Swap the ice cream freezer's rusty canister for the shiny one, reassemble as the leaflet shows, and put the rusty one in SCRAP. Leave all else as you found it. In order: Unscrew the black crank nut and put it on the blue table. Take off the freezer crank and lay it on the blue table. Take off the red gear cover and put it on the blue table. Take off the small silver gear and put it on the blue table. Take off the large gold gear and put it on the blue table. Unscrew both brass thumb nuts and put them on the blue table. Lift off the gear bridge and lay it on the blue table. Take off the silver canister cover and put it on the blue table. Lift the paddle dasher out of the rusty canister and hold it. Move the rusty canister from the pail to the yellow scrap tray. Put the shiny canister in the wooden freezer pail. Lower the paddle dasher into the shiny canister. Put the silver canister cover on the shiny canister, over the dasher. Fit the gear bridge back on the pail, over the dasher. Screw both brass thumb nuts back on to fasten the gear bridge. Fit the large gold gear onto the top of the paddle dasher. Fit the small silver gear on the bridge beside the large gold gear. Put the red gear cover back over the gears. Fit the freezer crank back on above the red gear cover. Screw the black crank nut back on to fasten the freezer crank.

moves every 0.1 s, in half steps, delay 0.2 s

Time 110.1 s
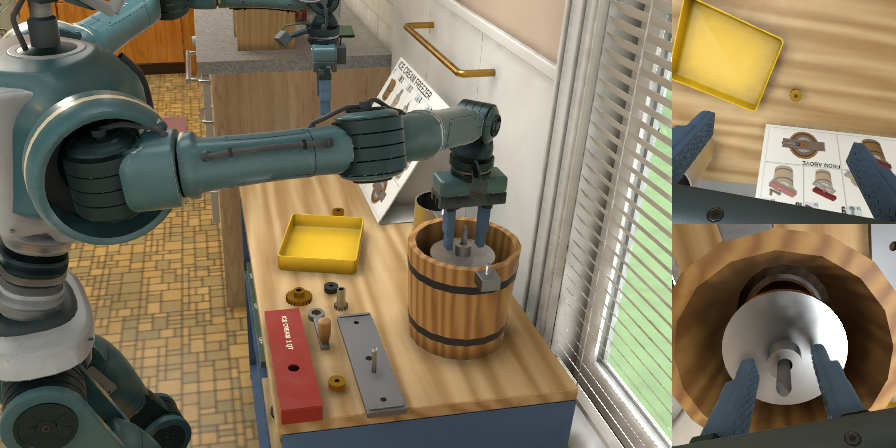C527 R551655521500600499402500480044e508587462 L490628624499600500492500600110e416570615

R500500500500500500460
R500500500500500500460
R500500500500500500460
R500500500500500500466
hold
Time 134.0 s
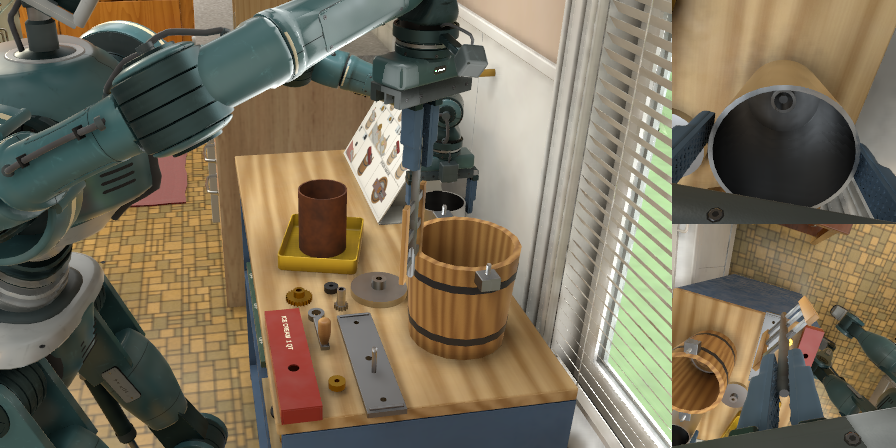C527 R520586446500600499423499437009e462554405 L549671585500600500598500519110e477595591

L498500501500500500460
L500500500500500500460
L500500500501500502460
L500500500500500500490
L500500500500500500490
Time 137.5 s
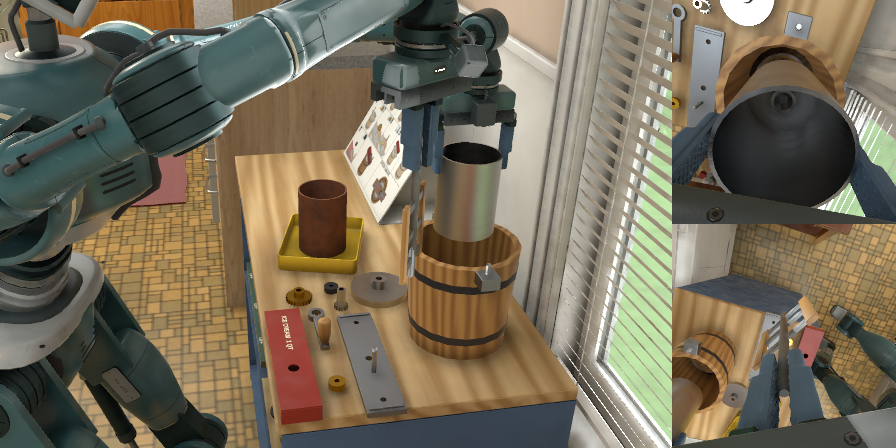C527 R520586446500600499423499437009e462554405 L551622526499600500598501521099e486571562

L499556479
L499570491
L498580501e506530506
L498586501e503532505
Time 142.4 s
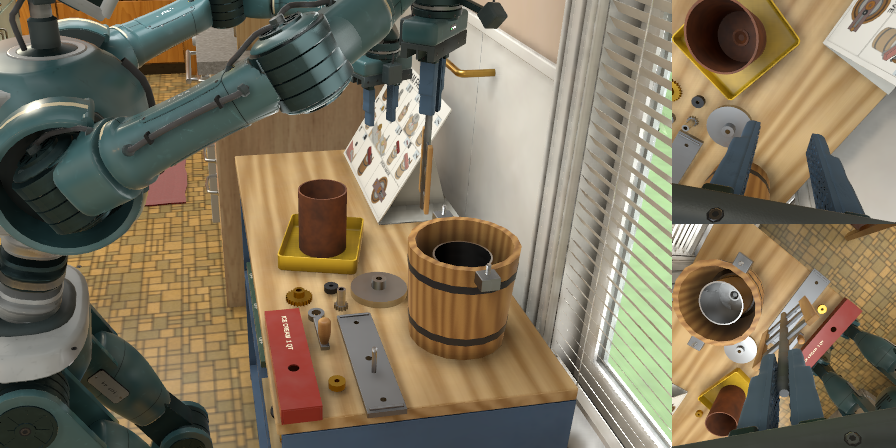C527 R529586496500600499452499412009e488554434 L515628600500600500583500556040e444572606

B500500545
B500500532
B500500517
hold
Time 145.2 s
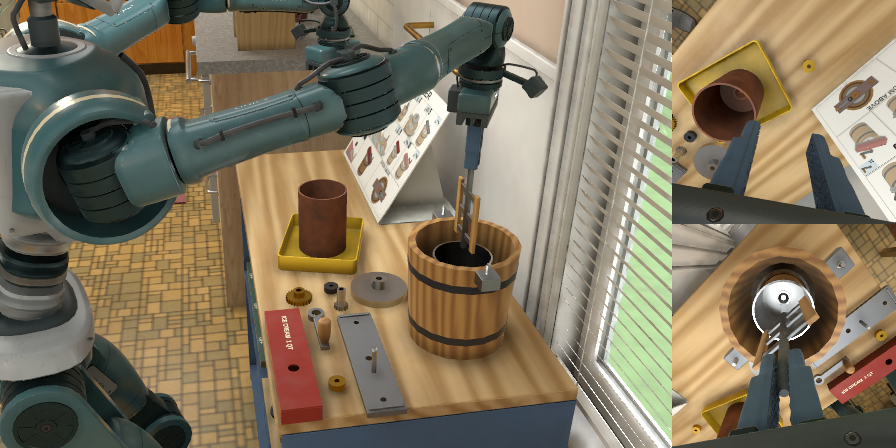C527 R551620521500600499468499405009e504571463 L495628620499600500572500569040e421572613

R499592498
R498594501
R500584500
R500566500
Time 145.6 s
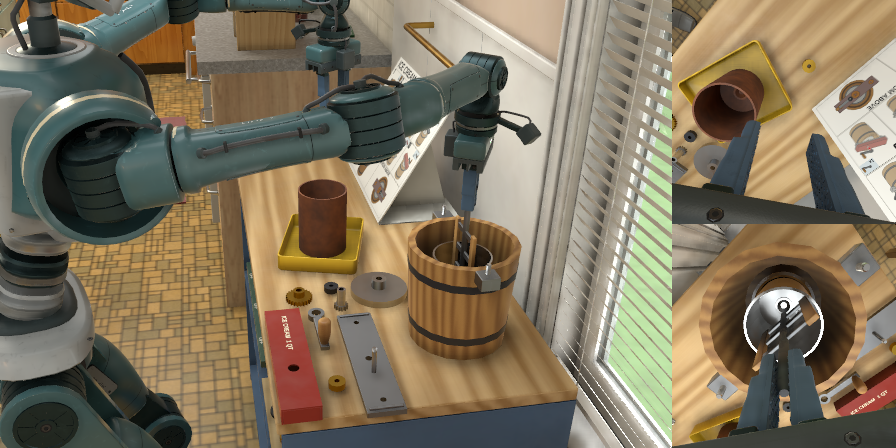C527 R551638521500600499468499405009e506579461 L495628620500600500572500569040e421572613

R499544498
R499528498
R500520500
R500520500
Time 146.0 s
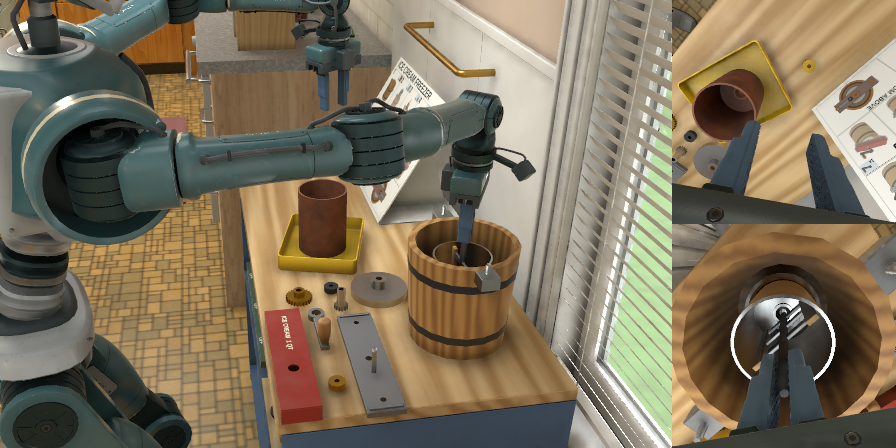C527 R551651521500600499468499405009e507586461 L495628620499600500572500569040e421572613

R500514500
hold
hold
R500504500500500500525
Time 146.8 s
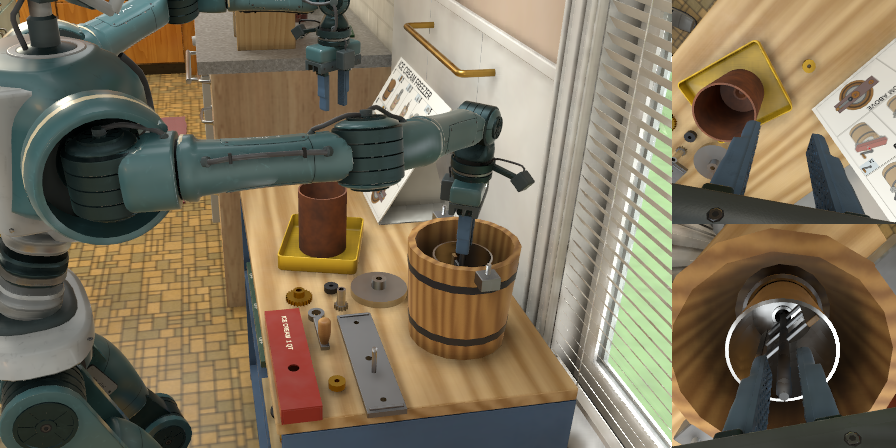C527 R551655521500600499468499405027e507589461 L495628620499600500572500569040e421572613

hold
R500494500
R500468500
R499440503500502500500
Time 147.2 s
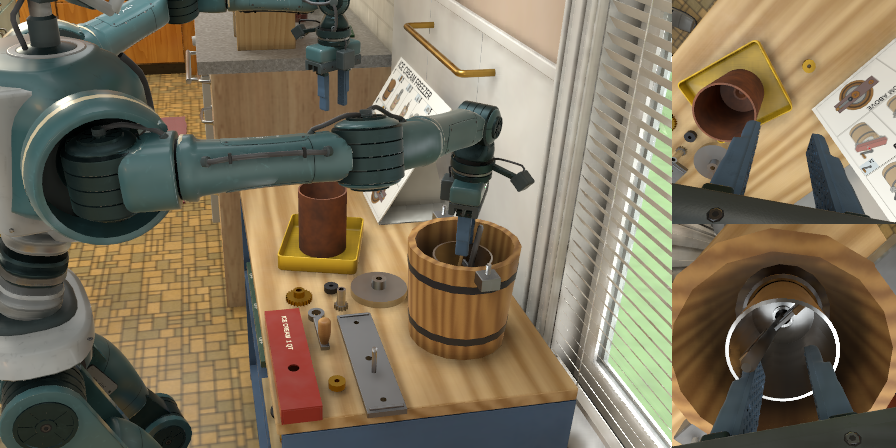C527 R551655521500600499468499405034e507588461 L495628620500600500572500569040e421572613

R490432511500510500500
R479444519500520500500
R470472527500524500500e495474512
R467498531500524500503
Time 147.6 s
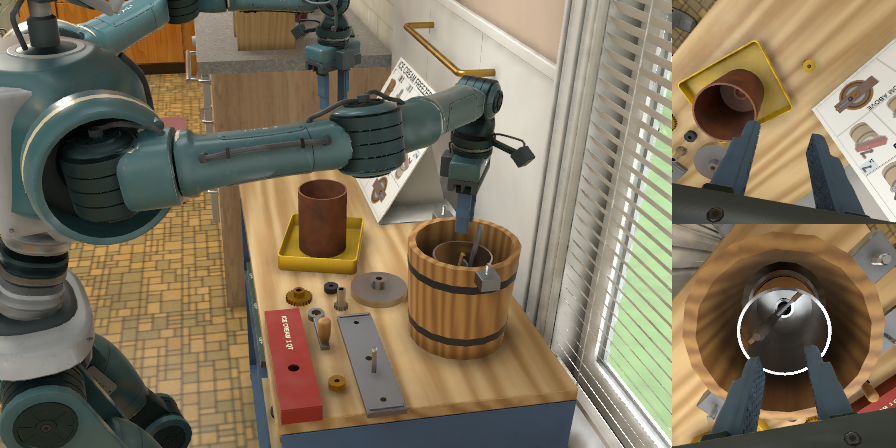C527 R550643522500600500463500407034e507584461 L495628620500600500572500569040e421572613

R467510531500528500500
R467512531500532500500
R466512532500536500500
R462514534498538501500
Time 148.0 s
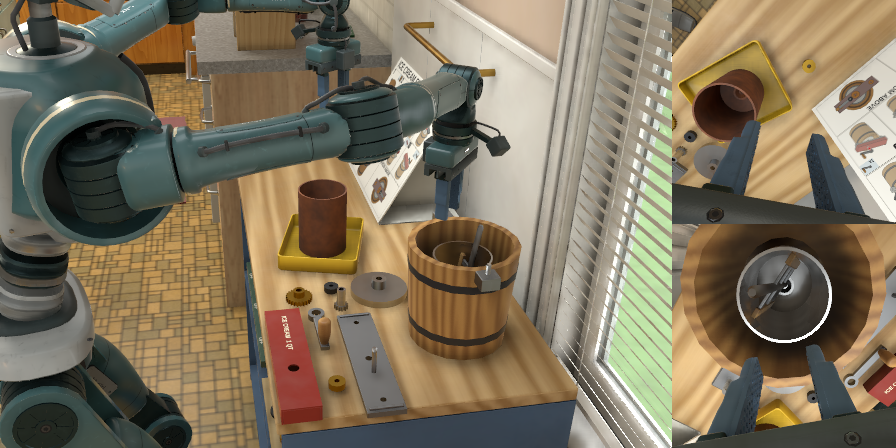C527 R543642528500600500446500416037e506580463 L495628620500600500572500569040e421572613

R460514535500538500500
R461516537500536500500
R461518537500536500500
R463522536501536502503
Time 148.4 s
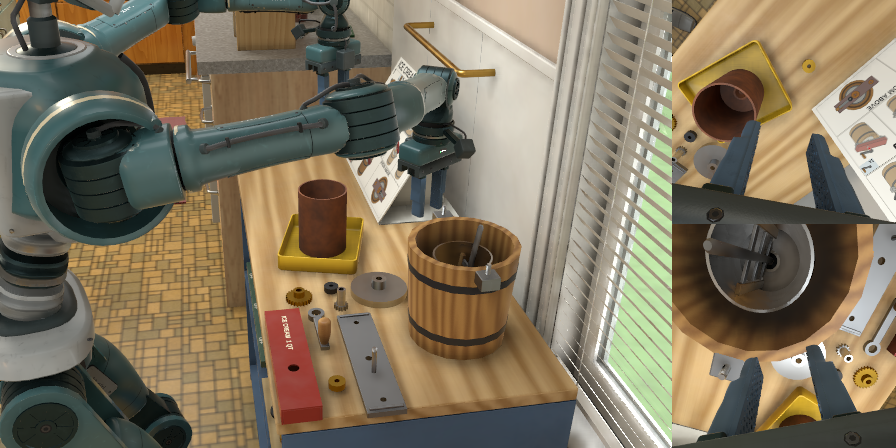C527 R536645536500600499425500434037e505581468 L495628620500600500572500569040e421572613

R466528532501534502500
R464540533500530500500
R462560534500528500500
R460580538500526500503
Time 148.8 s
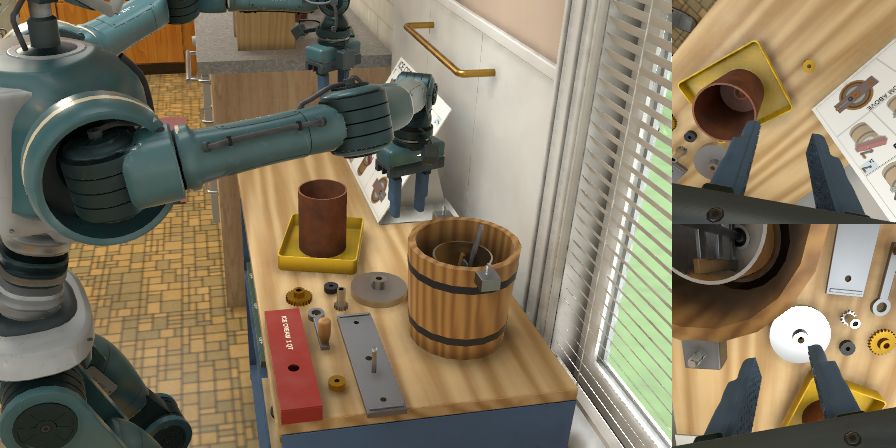C527 R528651543500600499411499455040e504582473 L495628620499600500572500569040e421572613

R466594532500524500500
R471598526500524500500
R483590515502522499500
R491572508502518499500
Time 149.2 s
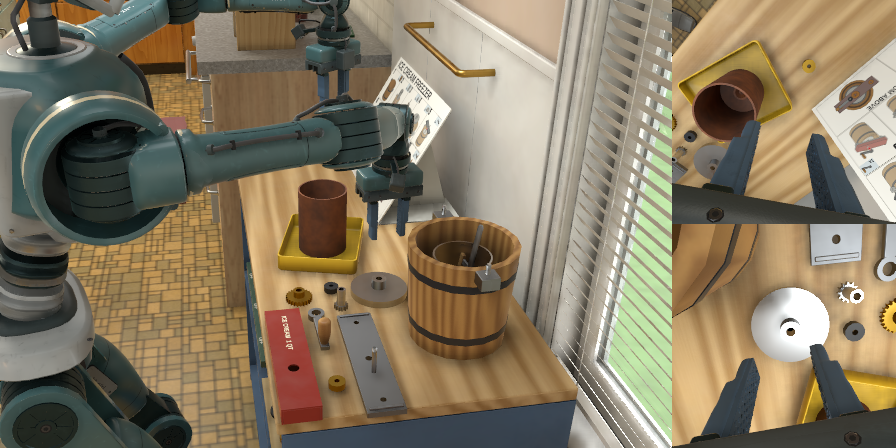C527 R521668550500600499404499472043e501590481 L495628620500600500572500569040e421572613

R498542504
hold
R500498500500500500500
hold
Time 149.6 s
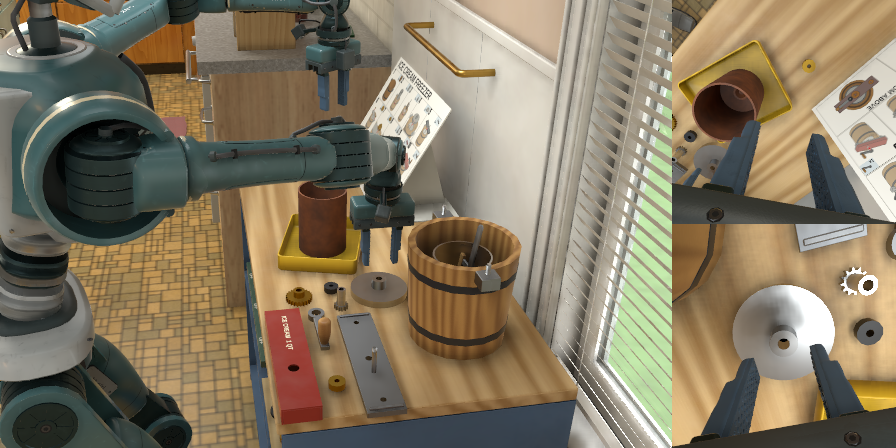C527 R519681552500600499402500483043e499600485 L495628620499600500572500569040e421572613

R502504499
R502528499
R500554500
R497560499
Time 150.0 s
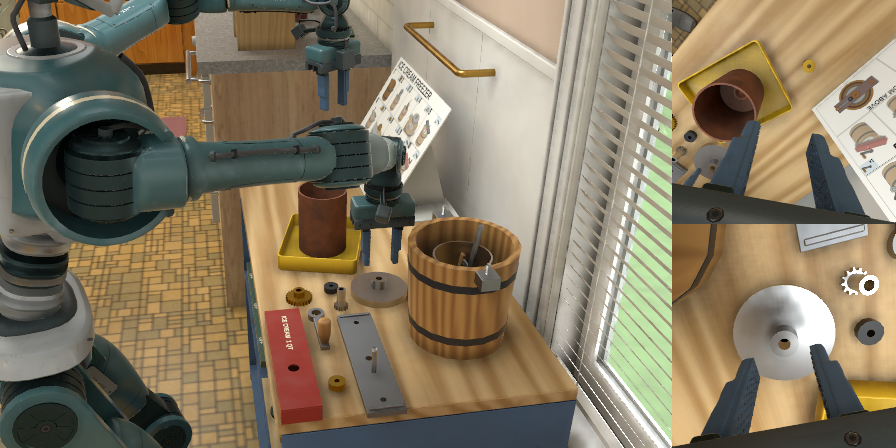C527 R519681552500600499402500483043e499600485 L495628620500600500572500569040e421572613

R500548500
R500526500
hold
hold
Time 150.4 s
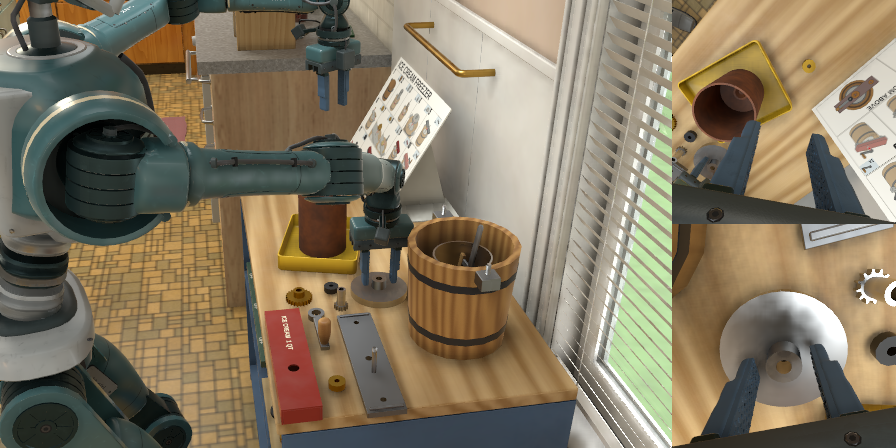C527 R519692552500600499402499482043e496607487 L495628620500600500572500569040e421572613

R502500499500500500460
R502500499500500500460
R500500500500500500462
hold
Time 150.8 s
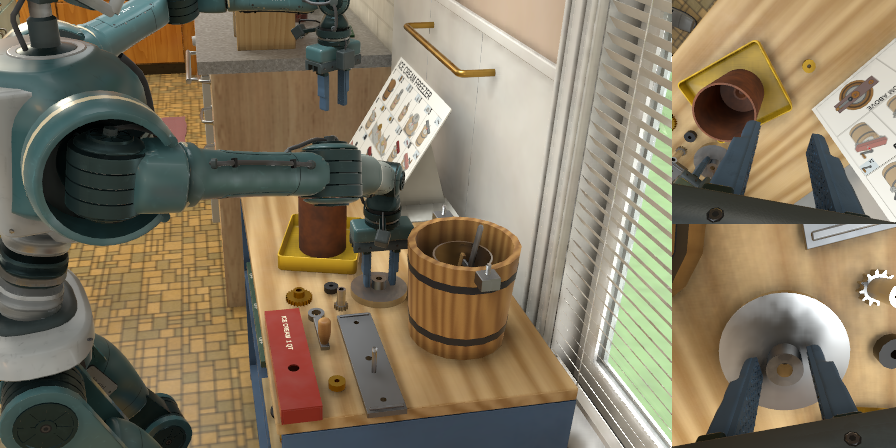C527 R519692552500600499402500482034e496607488 L495628620500600500572500569040e421572613

hold
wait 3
R500470500
R500440500
R500412500
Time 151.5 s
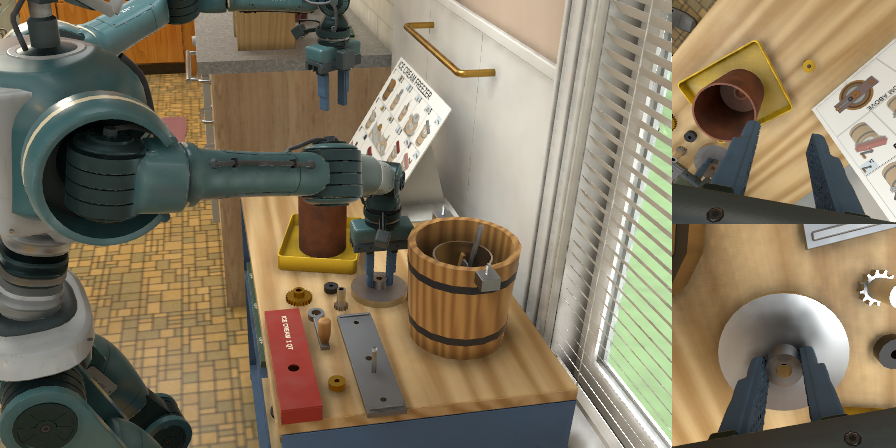C527 R519692552500600499402500482027e496607488 L495628620500600500572500569040e421572613

R499400498e519434484
R502392496e516428484
R501394495
R502396492
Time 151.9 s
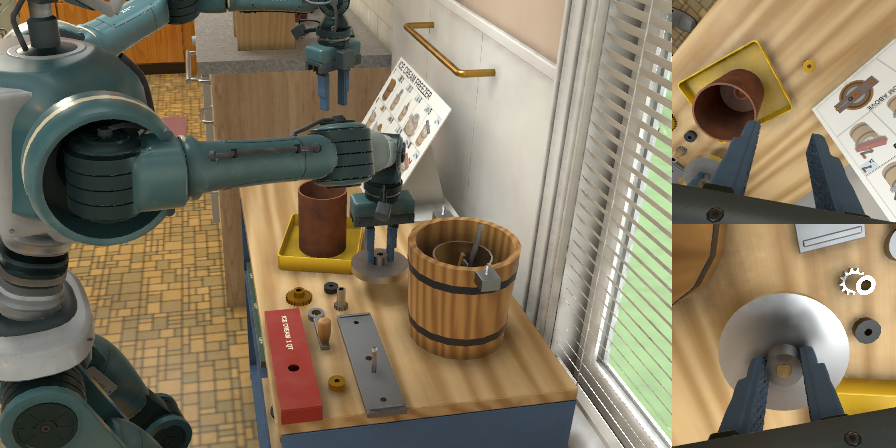C527 R519676552500600499402500482027e500597484 L495628620499600500572500569040e421572613

R506398487
R510398478
R515406466
R521422446
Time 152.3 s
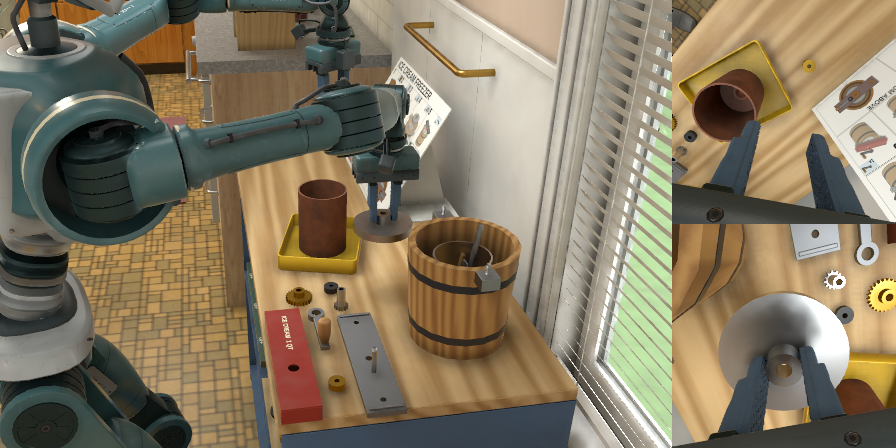C527 R519654550500600499402500482027e502583479 L495628620499600500572500569040e421572613

R528442425500498500500
R534460412
R537472406500498500500
R538482403498498501500
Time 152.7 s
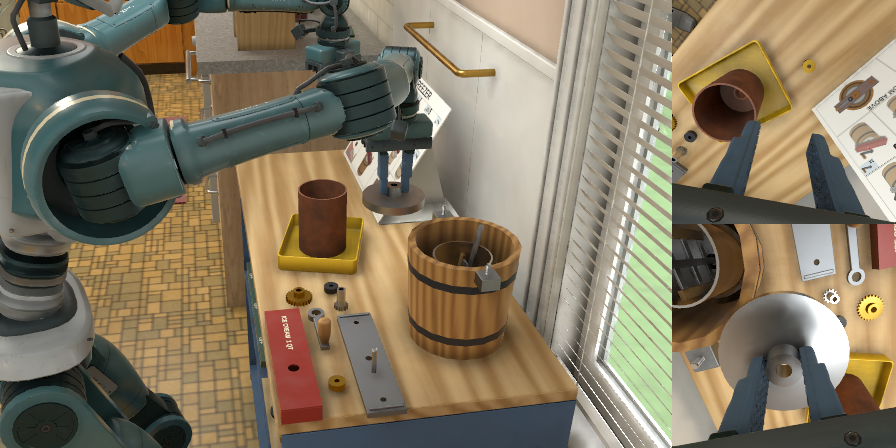C527 R523638539500600499402500482027e504574467 L495628620500600500572500569040e421572613

R537490406498498501500e503490419
R531504419
R523516437500498500500
R513516467
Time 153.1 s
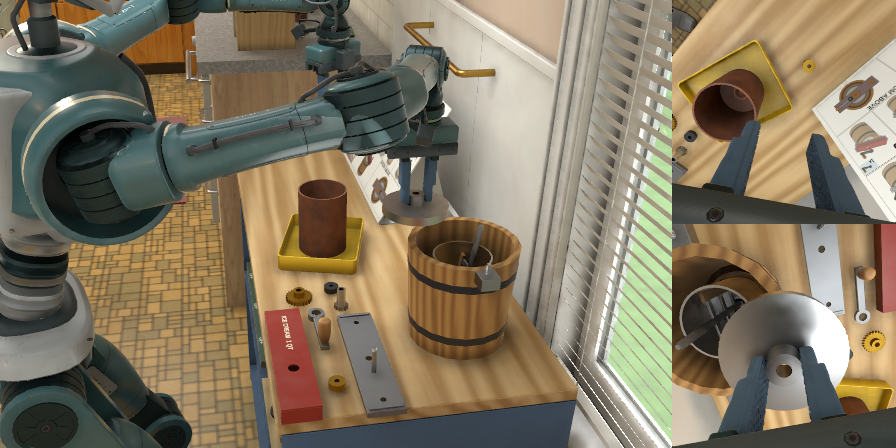C527 R531633519500600499402500481027e506572449 L495628620500600500572500569040e421572613

hold
hold
R500498500
R505498501
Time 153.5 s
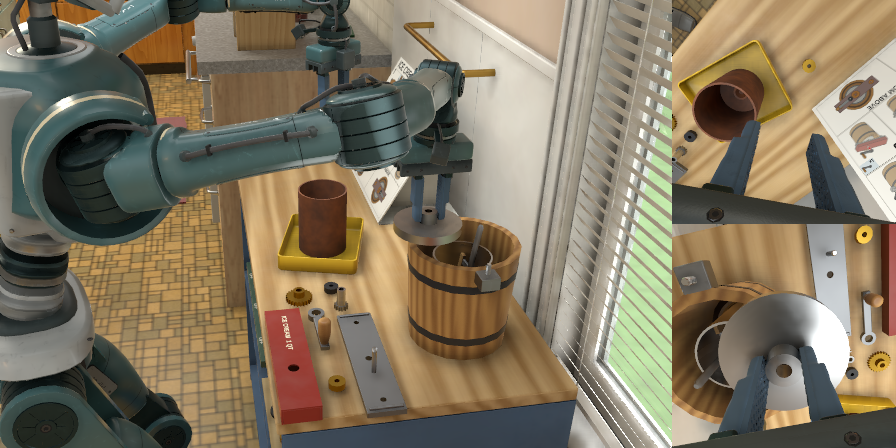C527 R534636510500600500402500480027e506573441 L495628620499600500572500569040e421572613

R527498514
R552500529
R576502541
R588504546499500498500
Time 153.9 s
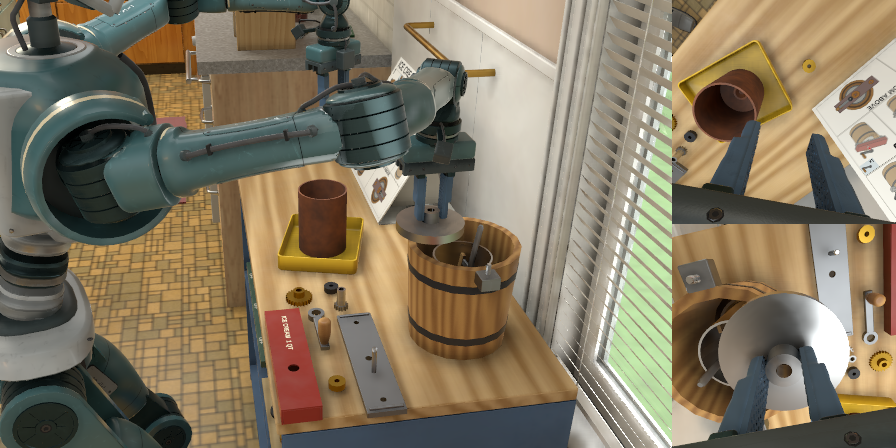C527 R536636511500600499402500480027e506573444 L495628620500600500572500569040e421572613

R584510543
R570520535
R540528520
R516532507
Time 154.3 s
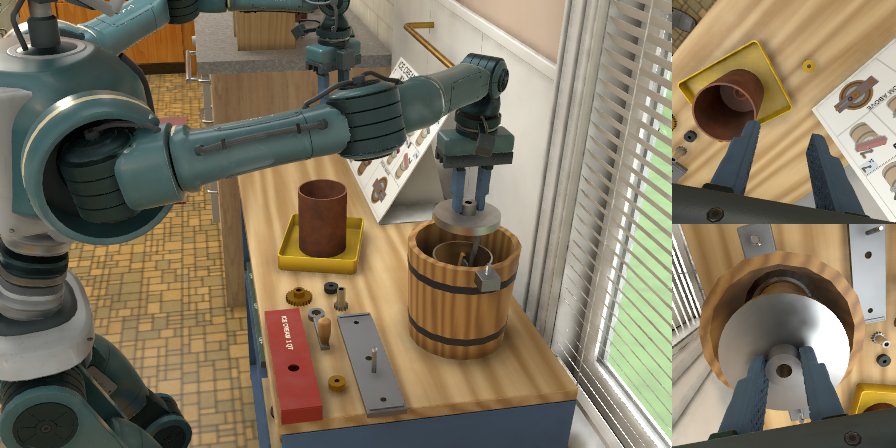C527 R553636520499600499402499480027e506578462 L495628620500600500572500569040e421572613

R503530501
R499526498
R486518496
R474512495
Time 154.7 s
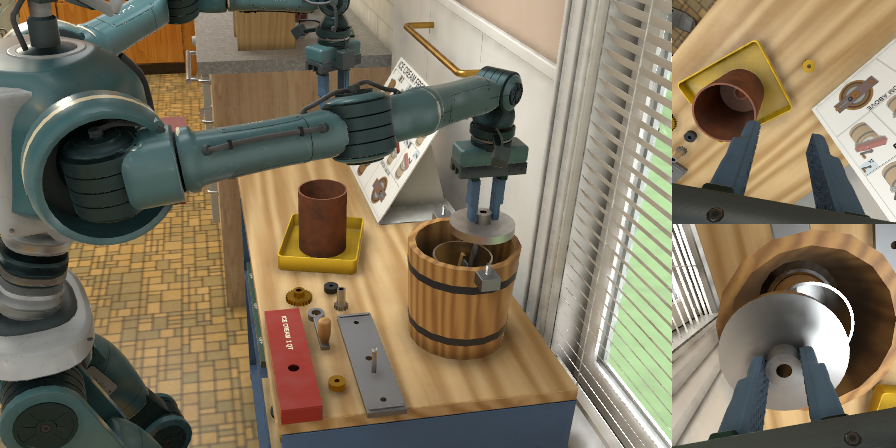C527 R558643522500600499402500480027e505584470 L495628620500600500572500569040e421572613

R467512492
R469518491
R483534494
R494546497
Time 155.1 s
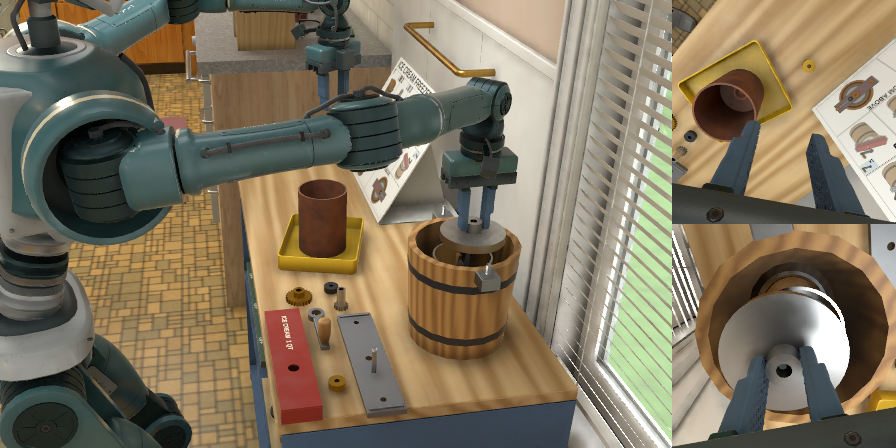C527 R554646522500600499402500480027e506583464 L495628620500600500572500569040e421572613

R498544501
R498530501
R500514500
hold
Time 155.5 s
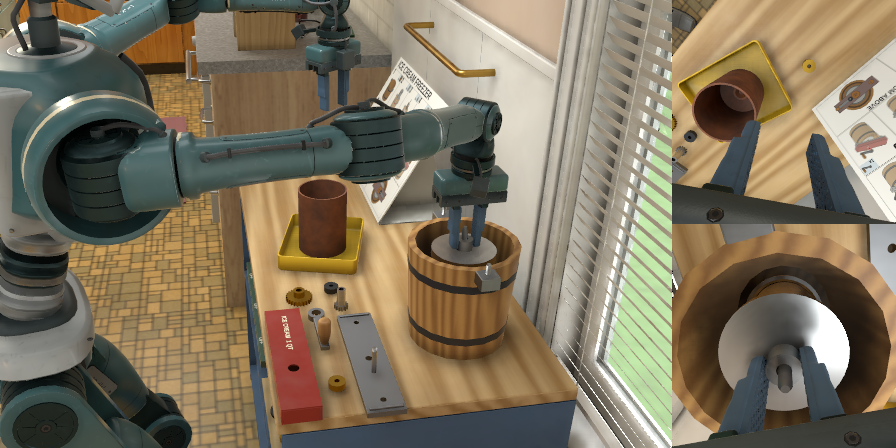C527 R551655521500600499402500480027e507587462 L495628620499600500572500569040e421572613

hold
R500502500500500500517
hold
hold
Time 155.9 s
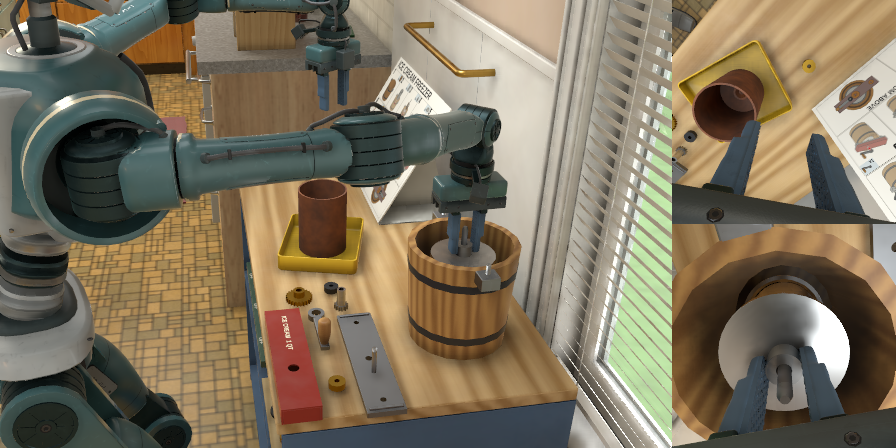C527 R551656521500600499402500480027e507588462 L495628620500600500572500569040e421572613

hold
R500494500
R500470500
R496440498502500499506e500460488
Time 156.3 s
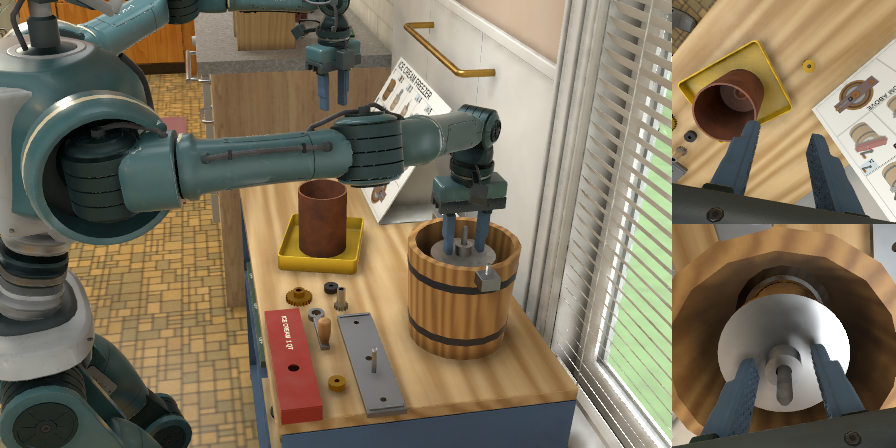C527 R551656521500600499402500480044e507588462 L495628620500600500572500569040e421572613

R479422489
R462422476500500500506
R438448462
R423480453499502503505
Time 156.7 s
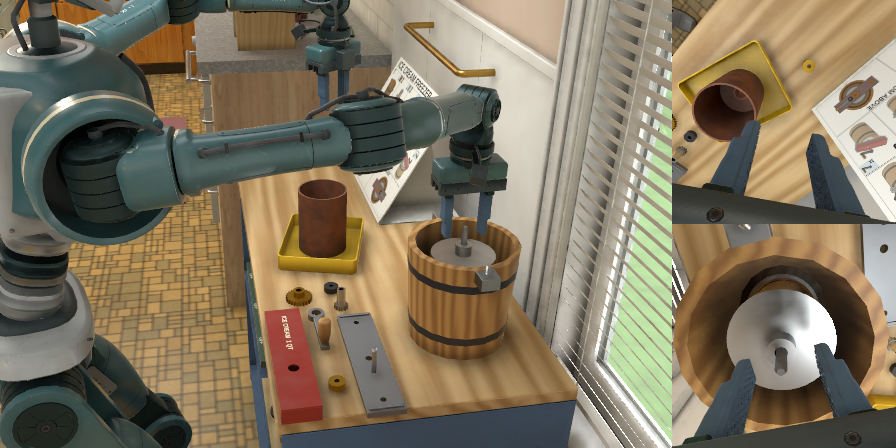C527 R550646520501600500402501480050e507581459 L495628620499600500572500569040e421572613

R413508447499504503500
R413522447500504500504
R416534448
R422546451499502503505
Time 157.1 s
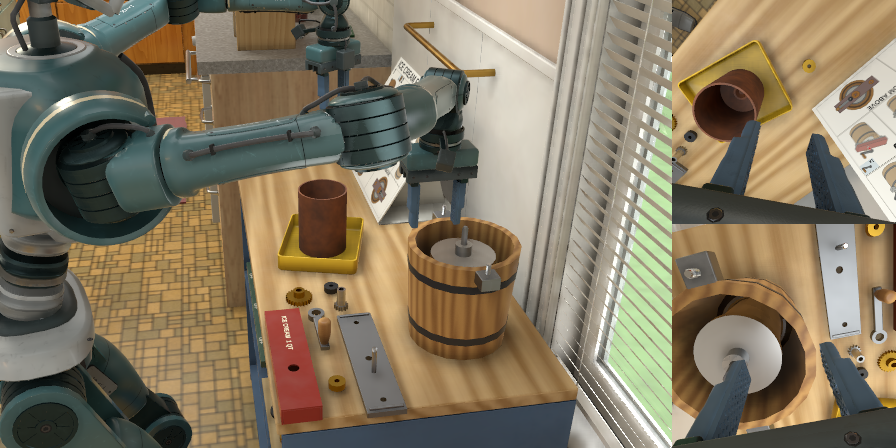C527 R534640511500600499402500481059e506574443 L495628620500600500572500569040e421572613

R437566461e496516463
R453584472499500503504
R469596483
R482600490500500500504
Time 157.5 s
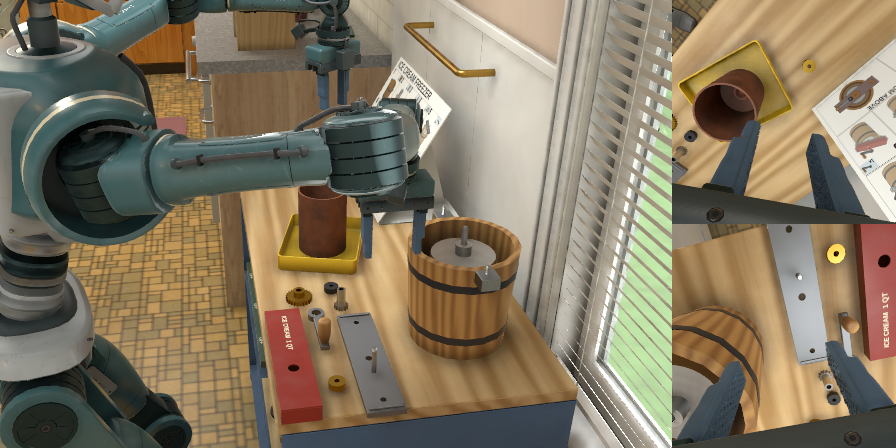C527 R519650501501600499402500482068e505576430 L495628620500600500572500569040e421572613

R489602493
R489600493
R490588494e506540518
R492570495e504528519
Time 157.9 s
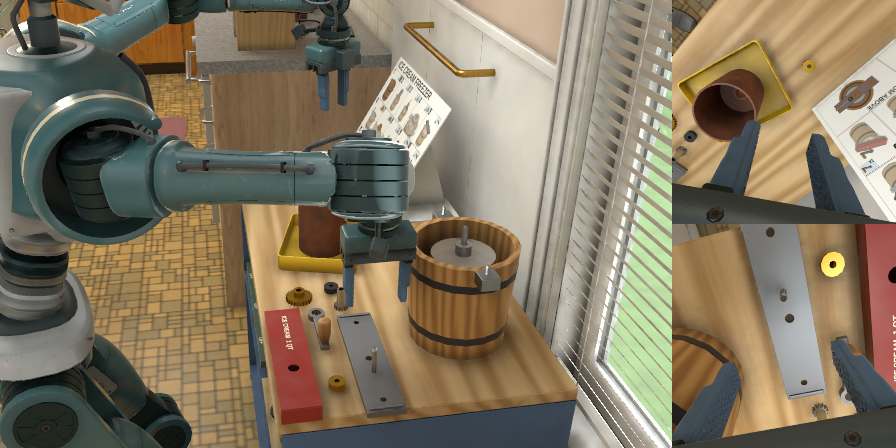C527 R514670499500600499402500482076e506585431 L495628620499600500572500569040e421572613

R496538498e502516511
R499514498500500500503
hold
hold
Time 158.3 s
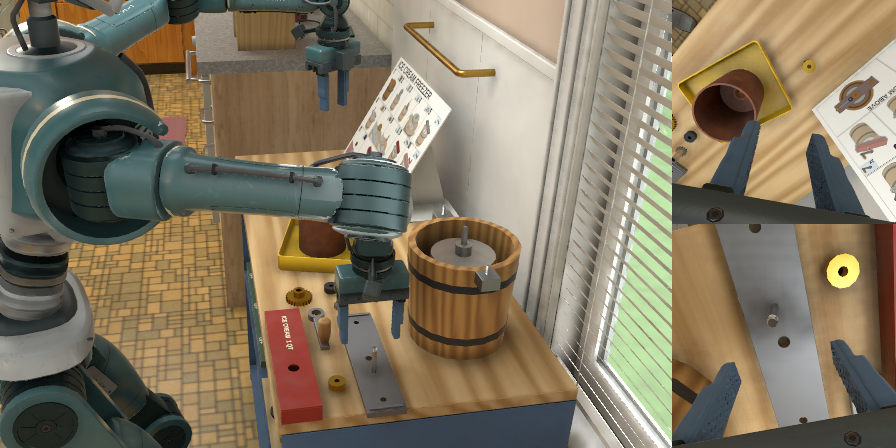C527 R512685498500600499402500482076e507592434 L495628620499600500572500569040e421572613

hold
hold
R500526500
R500552500
R499560498
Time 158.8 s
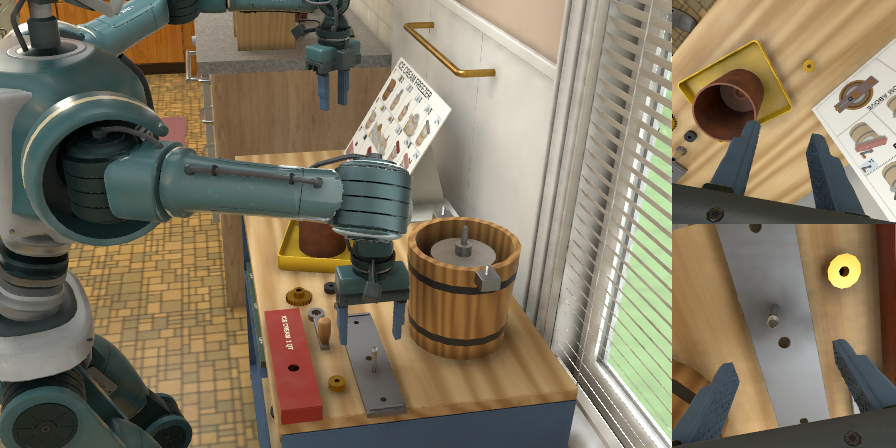C527 R512685498500600499402500482079e507592434 L495628620500600500572500569040e421572613

R500544500
R500524500
R500508500
hold
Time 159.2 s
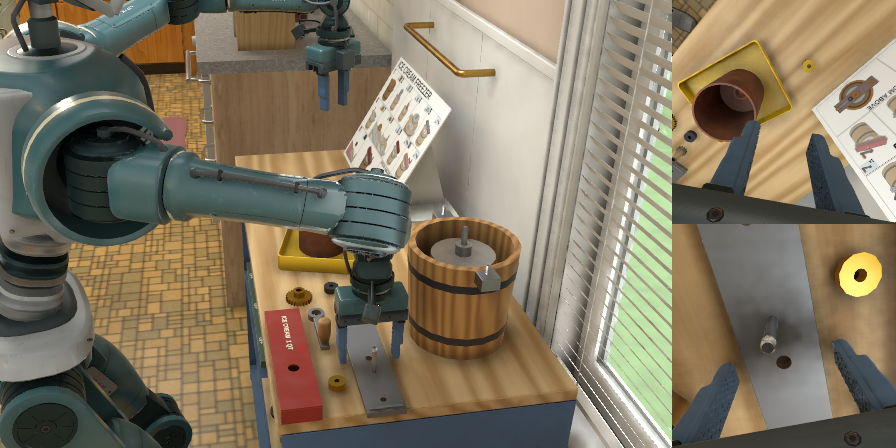C527 R512696498500600499402500482079e507598437 L495628620499600500572500569040e421572613

R498500501501500502460
R500500500500500500460
R500500500500500500460
R500500500500500500460
